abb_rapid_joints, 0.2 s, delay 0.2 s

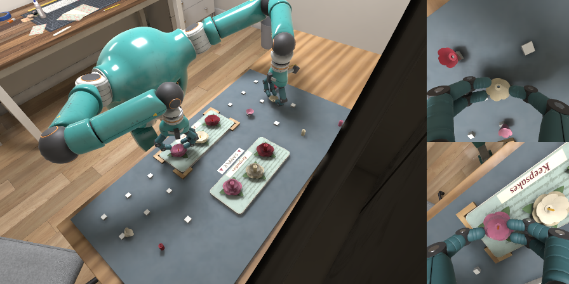R joints 126 66 -70 114 113 -99 12, 425 -129 48, -11 -3 -99, 39 92 -7, 34, tips 0 -28 129, 12 21 131, -12 26 130. L joints 138 89 -96 109 -70 89 26, 483 290 33, -3 1 -100, 93 -35 -3, 28, tips 0 25 130, 12 -18 131, -12 -23 130. Torso joints 319. Base. Camera 947 -353 715, -52 37 -77, 65 76 -7
T_ROB_R: MoveAbsJ [126.0,65.9,-69.8,114.1,113.2,-99.1,11.9], vmax, fine, tool0;
T_ROB_R: g_MoveTo 34.0;
T_ROB_R: Set_thumb [0.0,-27.8,129.3];
T_ROB_R: Set_index [11.5,21.0,130.7];
T_ROB_R: Set_middle [-11.5,25.5,130.3];
T_ROB_L: MoveAbsJ [137.8,88.9,-95.7,109.2,-70.1,89.0,26.4], vmax, fine, tool0;
T_ROB_L: g_MoveTo 28.4;
T_ROB_L: Set_thumb [0.0,25.0,129.6];
T_ROB_L: Set_index [11.5,-17.7,130.6];
T_ROB_L: Set_middle [-11.5,-23.4,129.9];
Set_torso [319.1];
Set_base [0.0,0.0,0.0];

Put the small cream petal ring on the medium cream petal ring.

T_ROB_R: MoveAbsJ [127.7,68.1,-68.9,112.5,115.0,-100.4,17.3], vmax, fine, tool0;
T_ROB_R: g_MoveTo 40.1;
T_ROB_R: Set_thumb [0.0,-29.4,129.3];
T_ROB_R: Set_index [11.5,27.7,130.6];
T_ROB_R: Set_middle [-11.5,27.9,130.2];
T_ROB_L: MoveAbsJ [139.7,85.4,-93.3,109.8,-67.8,91.0,29.8], vmax, fine, tool0;
T_ROB_L: g_MoveTo 25.5;
T_ROB_L: Set_thumb [0.0,23.2,128.7];
T_ROB_L: Set_index [11.5,-15.4,129.7];
T_ROB_L: Set_middle [-11.5,-23.6,129.6];
